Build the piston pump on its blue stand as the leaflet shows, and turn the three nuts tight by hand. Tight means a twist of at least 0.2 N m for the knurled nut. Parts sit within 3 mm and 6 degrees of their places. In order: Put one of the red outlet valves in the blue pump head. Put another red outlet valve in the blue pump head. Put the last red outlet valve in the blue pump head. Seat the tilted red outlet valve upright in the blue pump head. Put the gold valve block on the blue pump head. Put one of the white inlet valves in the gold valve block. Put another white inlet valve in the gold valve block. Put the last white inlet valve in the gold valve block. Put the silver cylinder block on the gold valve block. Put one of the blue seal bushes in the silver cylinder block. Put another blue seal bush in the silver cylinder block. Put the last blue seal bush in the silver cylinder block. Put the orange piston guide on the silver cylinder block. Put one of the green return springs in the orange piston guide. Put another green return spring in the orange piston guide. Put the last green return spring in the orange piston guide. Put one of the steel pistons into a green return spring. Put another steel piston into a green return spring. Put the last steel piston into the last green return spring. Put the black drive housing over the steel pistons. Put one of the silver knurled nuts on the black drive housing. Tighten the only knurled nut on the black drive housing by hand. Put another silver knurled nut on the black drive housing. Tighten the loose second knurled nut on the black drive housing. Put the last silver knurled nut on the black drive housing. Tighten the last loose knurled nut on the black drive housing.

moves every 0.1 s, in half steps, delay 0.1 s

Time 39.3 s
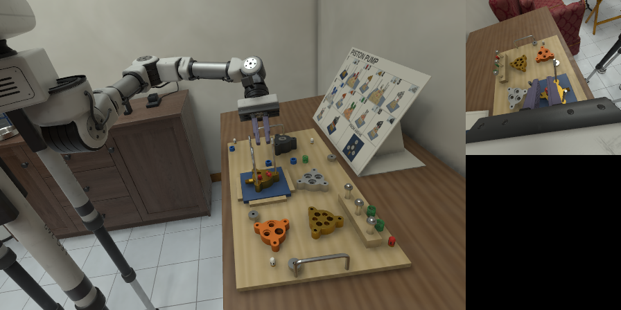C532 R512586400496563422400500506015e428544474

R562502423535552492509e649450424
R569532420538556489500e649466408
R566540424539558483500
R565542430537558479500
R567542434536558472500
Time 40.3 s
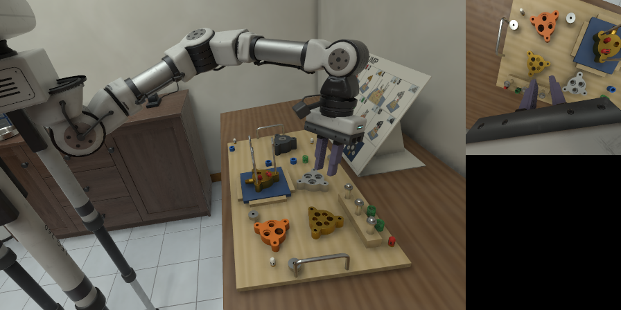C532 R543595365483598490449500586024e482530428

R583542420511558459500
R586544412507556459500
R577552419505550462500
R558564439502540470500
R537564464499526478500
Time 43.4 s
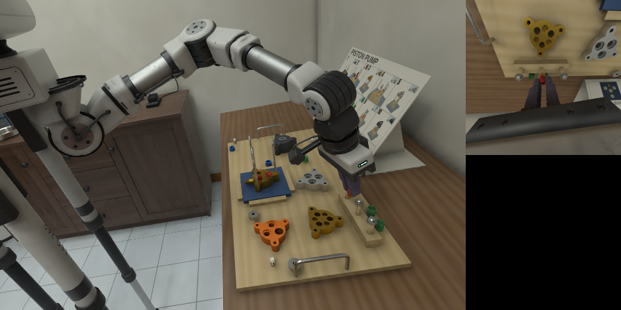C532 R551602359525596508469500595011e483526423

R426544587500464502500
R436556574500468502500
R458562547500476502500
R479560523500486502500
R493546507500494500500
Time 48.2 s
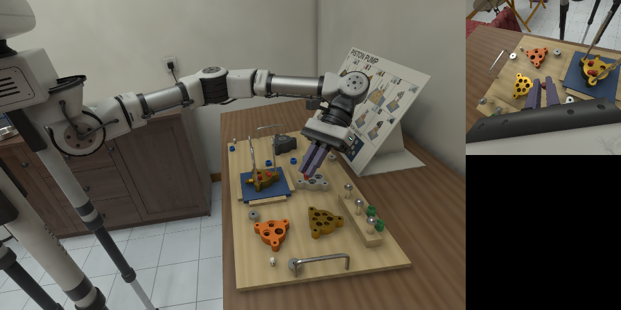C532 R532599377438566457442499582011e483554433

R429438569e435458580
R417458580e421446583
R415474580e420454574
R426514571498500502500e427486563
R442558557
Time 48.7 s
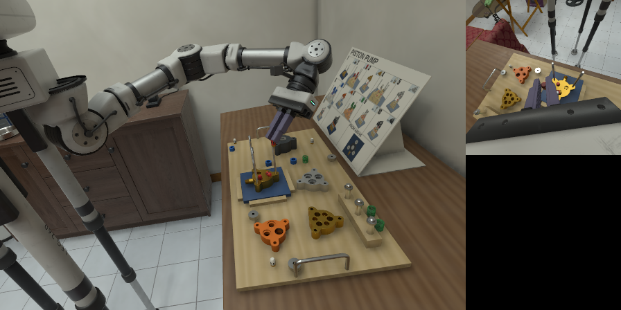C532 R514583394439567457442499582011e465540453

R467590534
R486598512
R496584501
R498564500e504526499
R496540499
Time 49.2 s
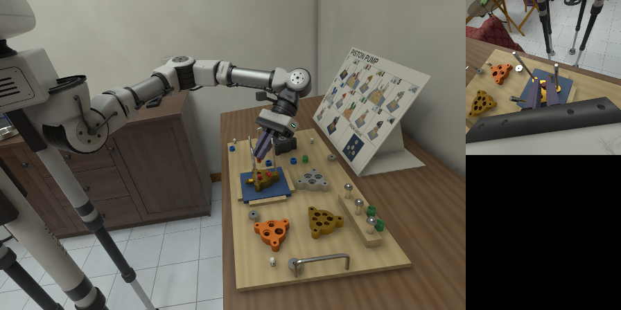C532 R506603402438565457442500582011e458550460

R494522499
hold
R498502500
hold
hold
R498502504
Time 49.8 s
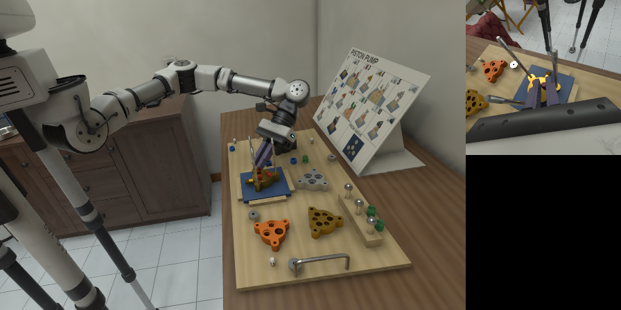C532 R505609402438566457442500582011e458552460

R497504506
R498506504
R500506502
R500508500
R500510500
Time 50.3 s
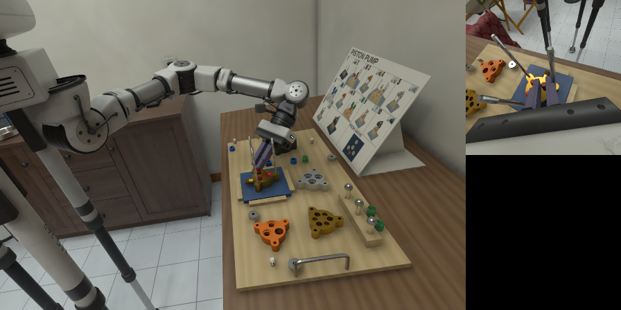C532 R505610403438566457442500582011e458553460

R500512500
R500512500
R500510500
R500508500
hold
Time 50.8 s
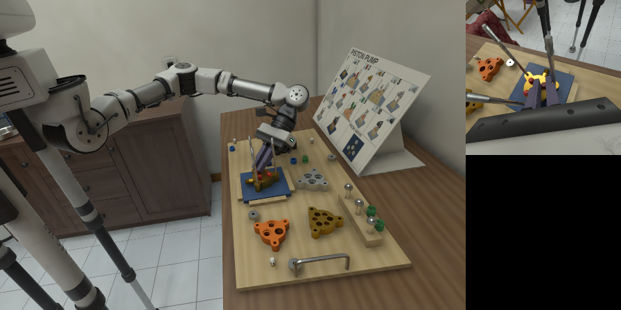C532 R505612403438566457442500582011e458554460

R500502500
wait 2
R500500500500500500504
hold
R500496500
R502486500
R506476501500498500500
R510472499500492500500
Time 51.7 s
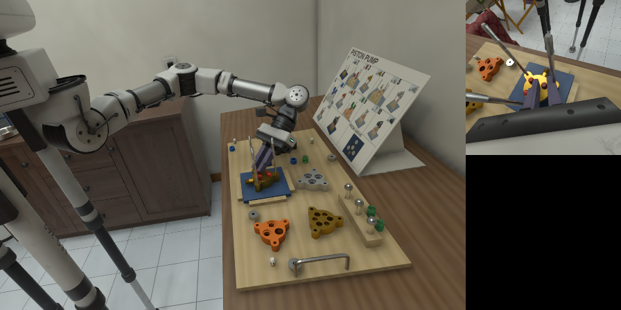C532 R505612403438566457442500582015e458554460

R513478496500478500500
R511486491498460502500
R509494491496448503500
R509498493496444503500
R509498493498444502503
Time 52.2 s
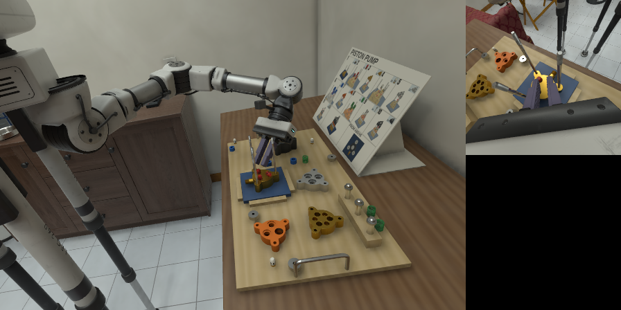C532 R508607401450564442424500565015e451553464

R509498491496446501500e433494532
R509500493496446499500
R509502493496444499500
R509504495496446499500
R508502497496452499500
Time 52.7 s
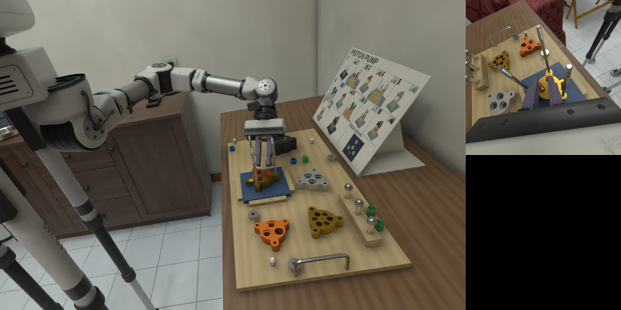C532 R510607399484562423402500520018e434553472

R508502497498462500500
R506502497498474500500
R504504497498484500500
R502506496498490500500
R502506498
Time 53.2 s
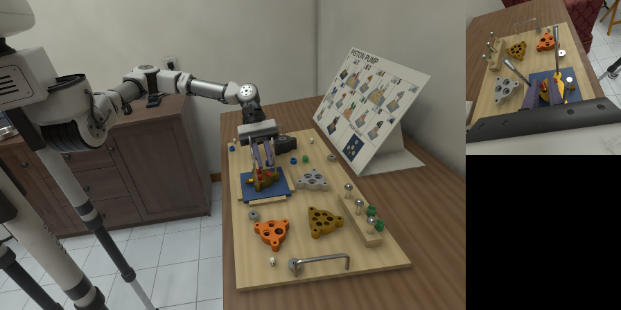C532 R512608398508560421401500490018e423553475

hold
hold
hold
R500502498500498500500
R502506498502494502500
R502508500502494502500
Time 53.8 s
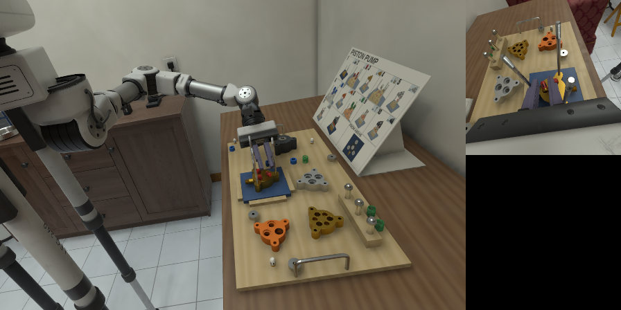C532 R512609398511560421401500487018e422554475

R502510500500496500500
R502510500e502500500
R500510500
R500510500
R500510500
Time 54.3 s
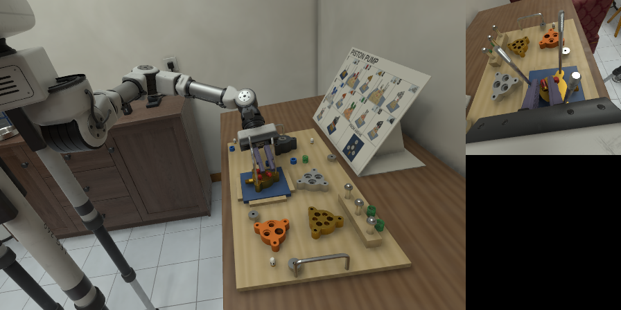C532 R513611398513560421401500484018e422553475

R500508500
R500504500
hold
hold
R500500500500500500491
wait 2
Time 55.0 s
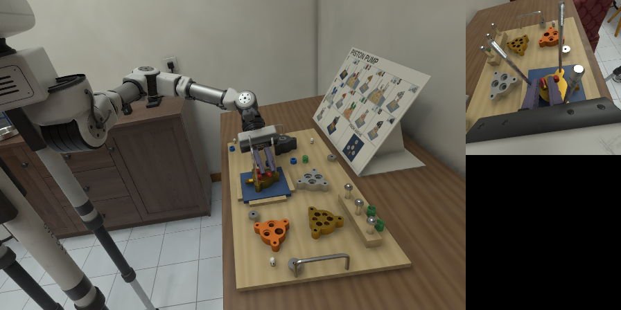C532 R513613398513560421401500484018e422554475

hold
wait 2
R500492500500500500497
R500480502500500500497
R495470526500500500497
R488468563500500500497
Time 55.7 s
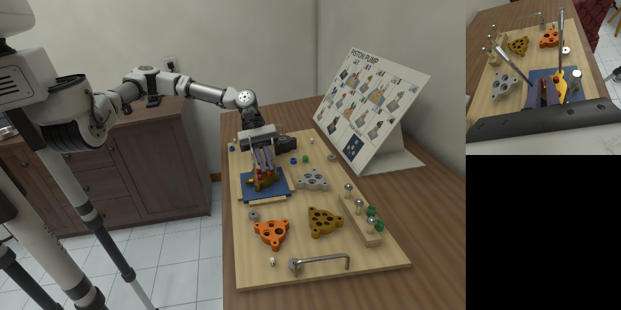C532 R513611398513560421401500484011e422553475

R484482593502486500497
R484508605504462502497
R489530603506442503497e399478503
R490544592506434503500e410470496
R492546578506438503500e430474493
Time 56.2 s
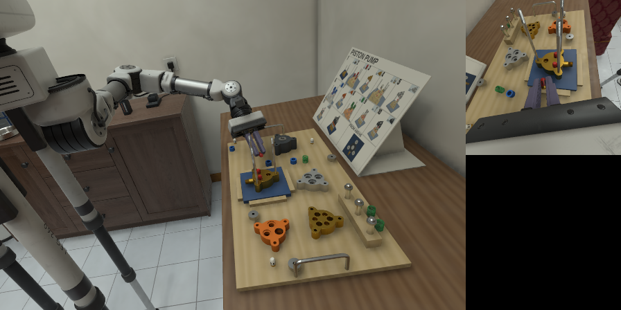C532 R509610420530563428408500461011e405550477

R492544563504450502500e450482494
R492536545502468500500
R495530522502486500500
R499520508
hold
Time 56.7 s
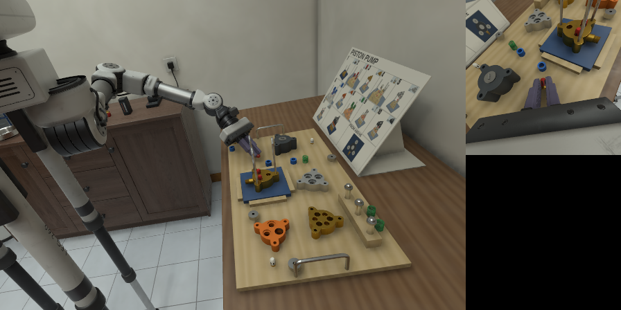C532 R508620434553565445428500430011e393547476

R500502500
hold
hold
R500506500
R500510500
R500510500
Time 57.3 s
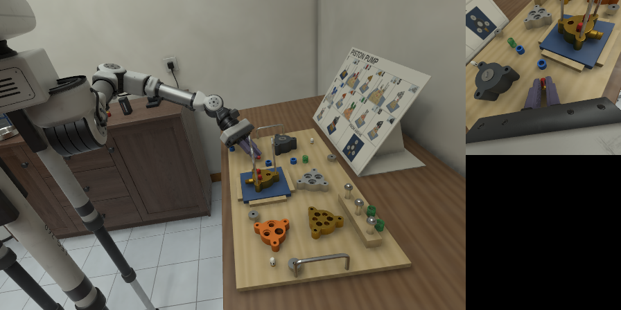C532 R508622435553565446428500430011e393547476

hold
hold
R500500500500500500513
hold
hold
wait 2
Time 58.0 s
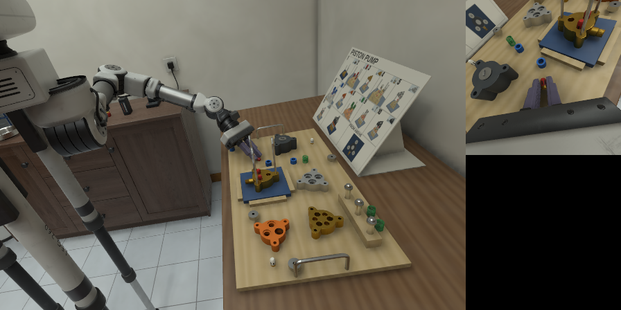C532 R508623435553565446428500430021e393548476

hold
R500498500
R500484498503500504500
R502472498511500511500
R502478498527500528500
R498492500541500542500e612336462
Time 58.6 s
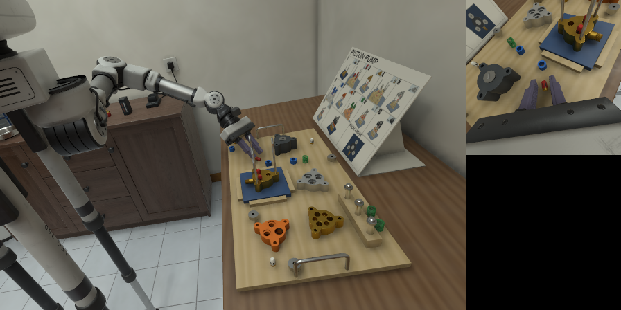C532 R508619434549571449428500430024e396542476

R498496500548500549500e626352446
R498498502550500551500e618398445
R497498506552500551500e611442450
R497498506552500551500e608476459
R497494506552500551500e607506467
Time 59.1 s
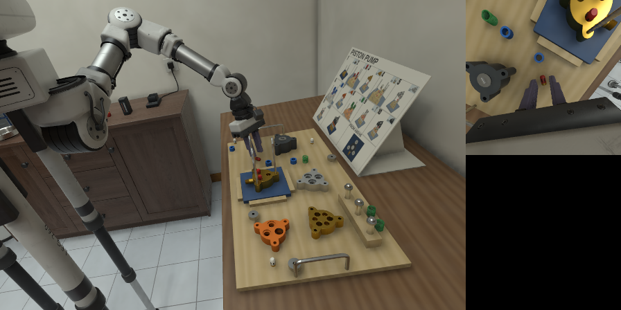C532 R507618435511599488428500430024e424511464

R498492504550500551500e607528471
R498492502544500546500e596542476
R500492500537502539500e583548478
R500502498525502525500e558544487
R501512496514500514500e535536494
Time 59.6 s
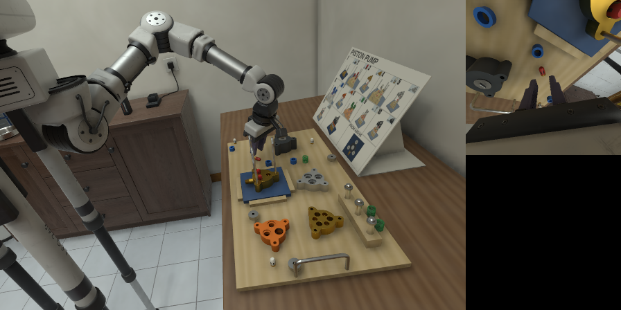C532 R507616435474593527428500430024e449517457

Re514522500
hold
hold
R500502500
hold
hold
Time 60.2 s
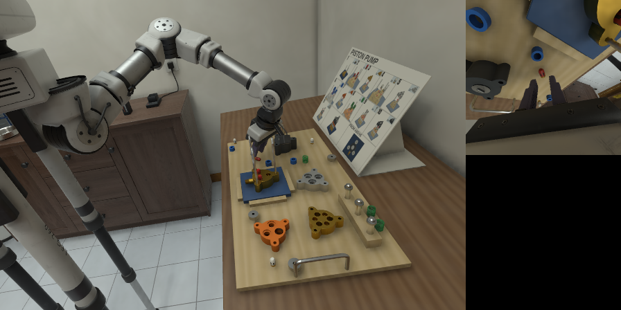C532 R507618435470591530429500430024e454522456

R502514500e503524508
R502528500e504542515
R502532500500498500500e504540513
R500524500502498500485
R500512500
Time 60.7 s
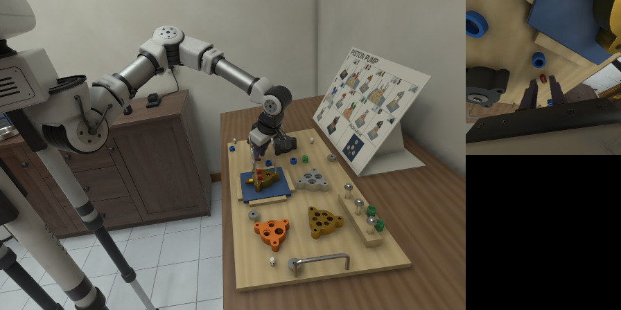C532 R508622435470591530429500430024e454529458

hold
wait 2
R500500500500500500497
hold
hold
R500498500498500500500
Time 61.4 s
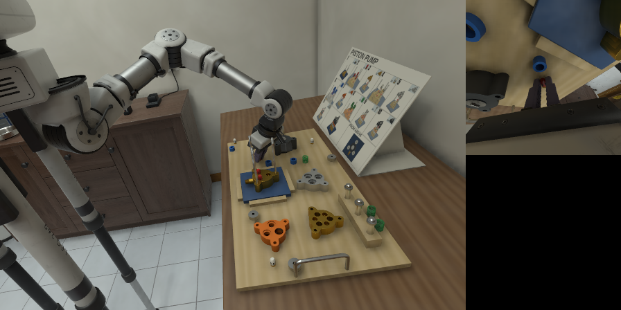C532 R508624435470590531429500429011e455530458

R498486502495504495500
R496472501489508489500
R494476501475518477500
R494488499460528467500
R494498497448532463500
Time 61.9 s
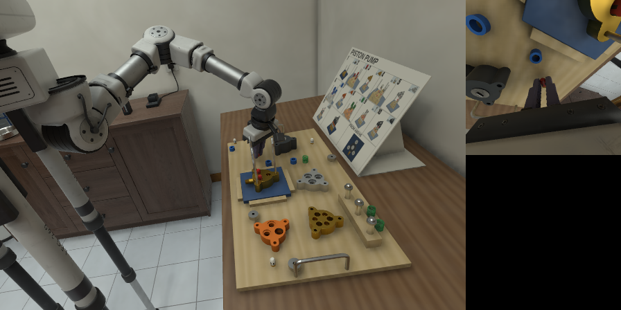C532 R507620435483596520423500436011e447527462

R497498494444534465500
R495496493442534466500
R495494493442532468500
R493494493439532472500
R491496493439534476500
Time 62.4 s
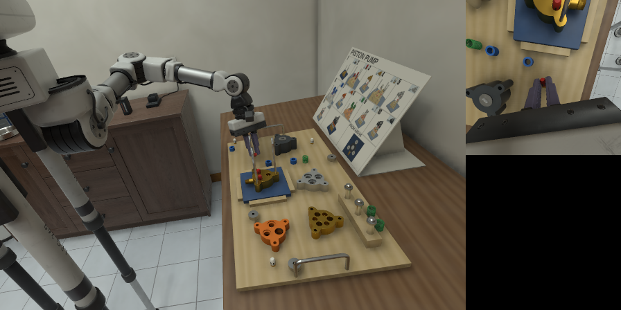C532 R505619434511595471407500462011e415542476

R489498493438534482500
R487498492437534486500
R487500492437534490500
R487504492440532492500
R491506495450526496500
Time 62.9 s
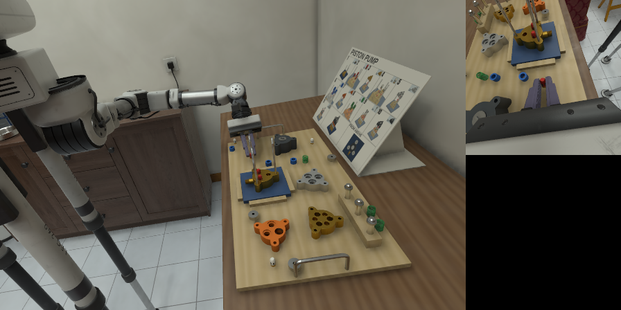C532 R502618432506562422400499492011e407571475

R492508497462520499500
R496512498480512501500
R498516498
R500510500
R500504500500500500500
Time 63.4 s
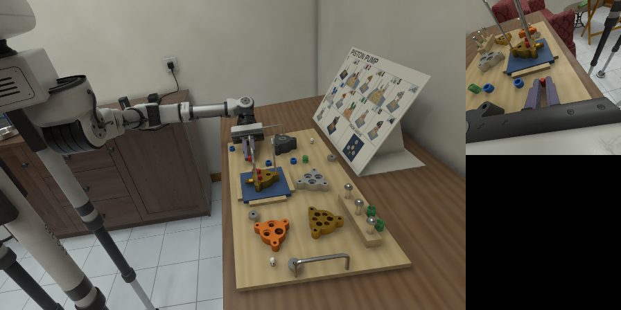C532 R500621431496542410400500505011e414583472

hold
hold
R500504500
R500508500
hold
hold
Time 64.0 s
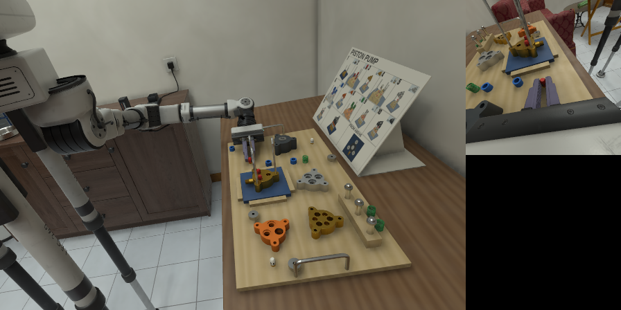C532 R500622431495542410400500505011e414584471

hold
R500500500500500500513
hold
hold
hold
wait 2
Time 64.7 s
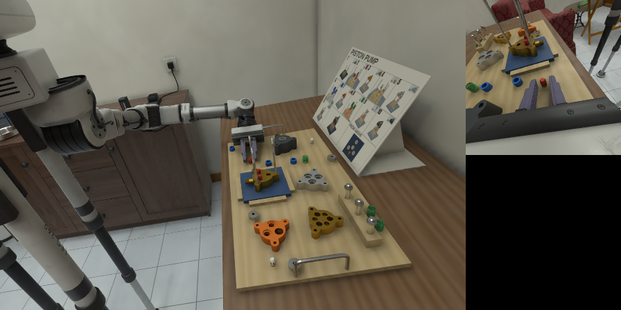C532 R501622431495542410400500505024e414584471

R500488500502500500500
R500468500504500501500
R500458498512498500500
R501464496529494498500
R501480496533494498500
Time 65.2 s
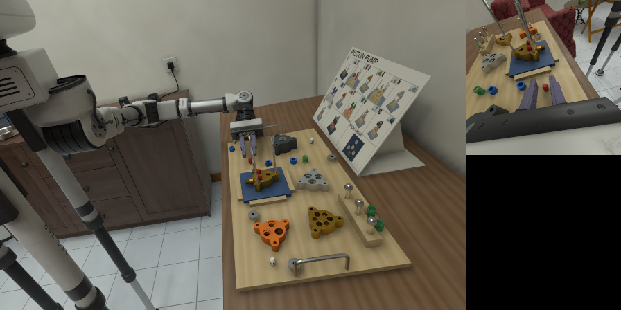C532 R501616431497548412400500504024e413581473

R501496496522496499500
R500506498
R500506500502500500500
hold
hold
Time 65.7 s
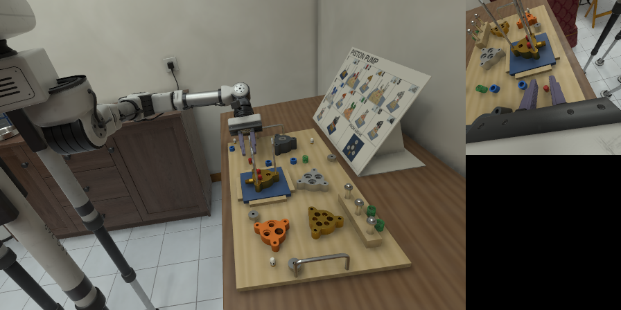C532 R501615431499560420400500501024e410574475

R500512498
R498524498502500502500
R498526498
R500520500
hold
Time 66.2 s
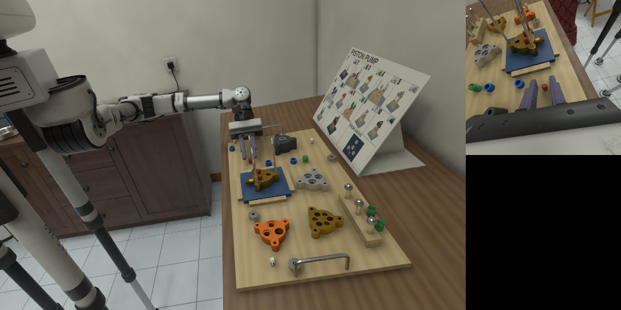C532 R501619430498561420400499501024e410575474

R502504500
hold
R500500500500500500485
hold
hold
hold
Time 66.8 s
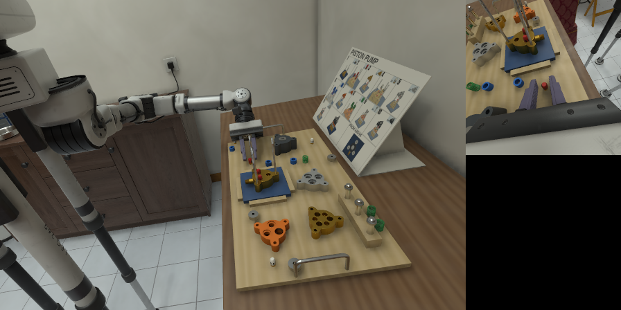C532 R501620430498561421400499501018e411576474

hold
hold
R500488498500500500497
R503468494
R515446478
R530432453
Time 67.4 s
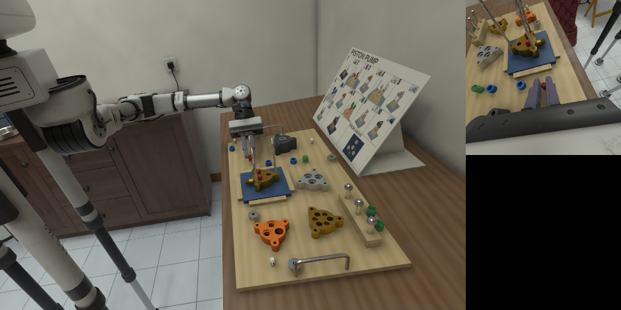C532 R501616429499561421400499501011e411575474

R539428430e542464503
R543432419e548466500
R538458412498500498500e547482496
R524498410
R512526423498500500500
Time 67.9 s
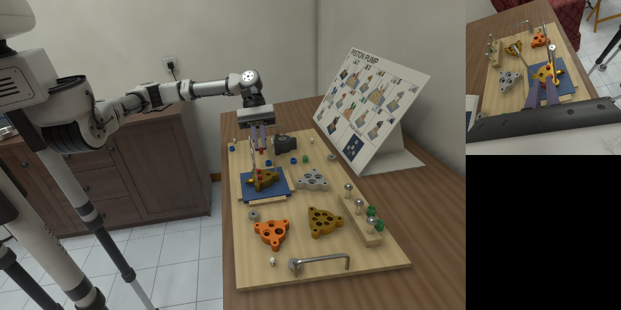C532 R511601410499561421400500502011e421567475

R505534444
R502530466
R502520482
R503512490
R502506496
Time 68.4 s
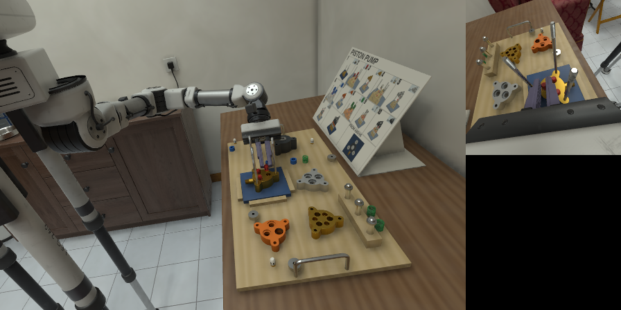C532 R512608399498560420400500502011e425571473

hold
hold
R502502502
R504504502502500500500
R502504500
R500504500
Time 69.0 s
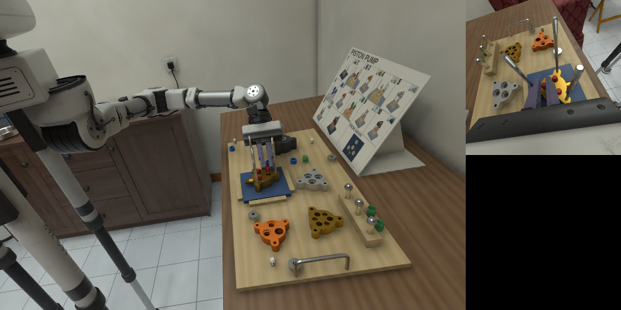C532 R512609399498561421400500502011e426572473

R500508500
R500510500
R500512500
R500512500
R500510500
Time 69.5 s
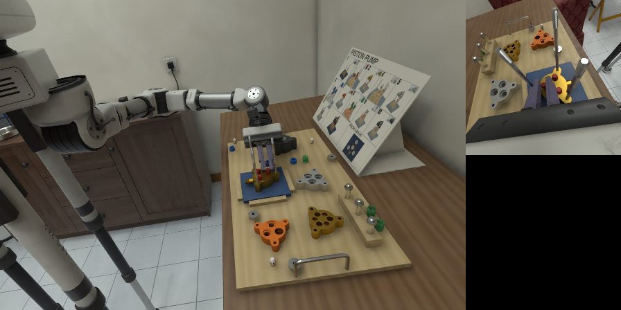C532 R512612399498561421400500502011e426572473

R500508500
hold
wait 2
R500500500500500500504
hold
R500496502
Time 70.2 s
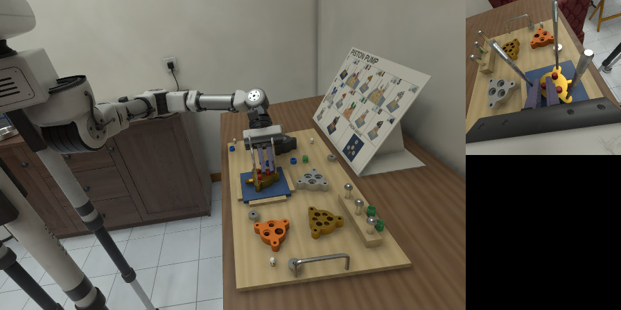C532 R512613399498561421400500502011e426573472

R499486506
R495472507
R491456509
R491430507
R496400503e501444508
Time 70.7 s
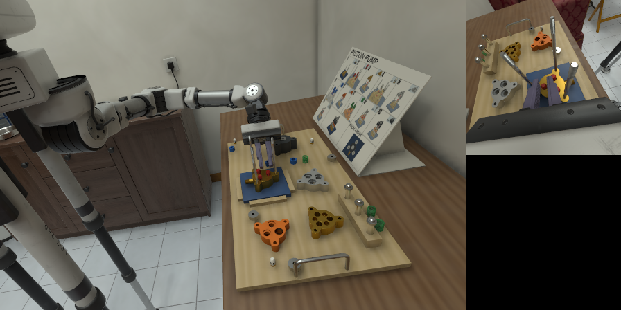C532 R512607400499561421400500502015e425571473

R505382493502490500500
R515380480502468500500
R527414461504448501500
R540468441506434501500
R543510431504432501540
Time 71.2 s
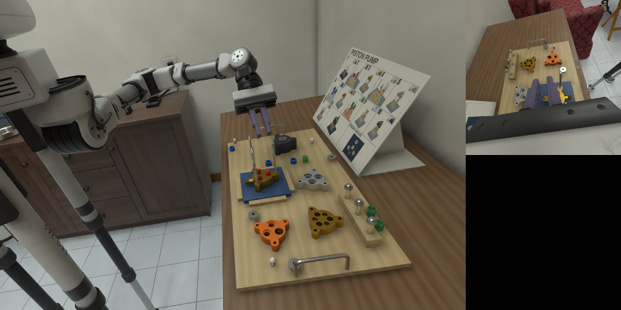C532 R514581397514563424402500481015e421554476

R538528438502436500540
R532530452502442500540
R523524465502454500540e530370457
R515516476500468500540e530396455
R512512483500476502540e528406451
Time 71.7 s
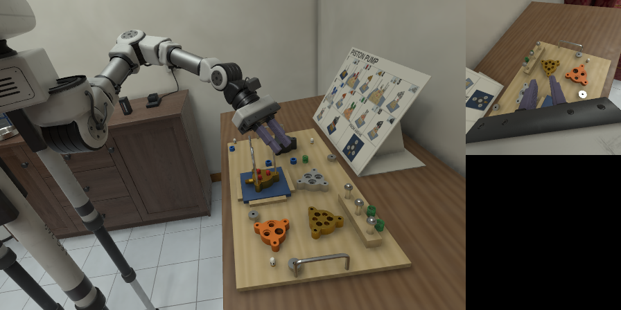C532 R523585382550566444425501434032e424524470

R510512485502478502540e531416448
R507512481502478502533e531452462
R507512481500478502500e529512498
R515518478502468502500e545576524
R524526467503450504500e582610519
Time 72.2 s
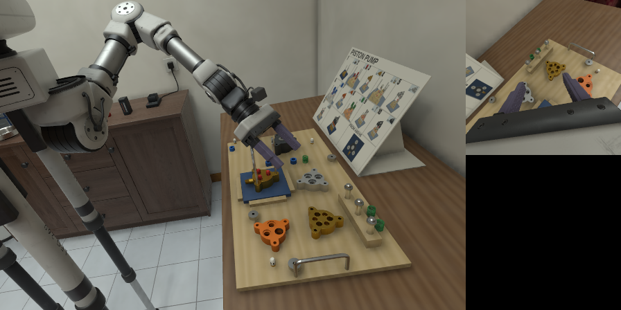C532 R526588377559567455440500420082e432510461

R534528456503436504500e621598481
R535532448502428502500e647568440
R533540446502426502500e658550403
R529554447501426504500e650548382
R522566456501430504500e629556373
